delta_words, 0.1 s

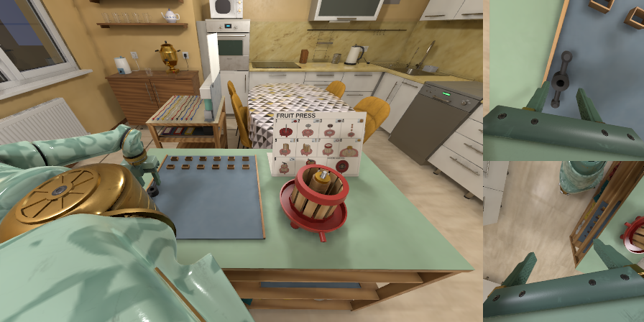R 413 184 -91, 0 100 0, -65 0 76, 110. L -371 488 446, 0 100 0, 99 0 11, 52. Base. Head 50 40. Camera 563, 0 64 77, 100 0 0

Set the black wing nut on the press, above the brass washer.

R right 0 L left 8 down 2 away 1 cw 1 B500500500
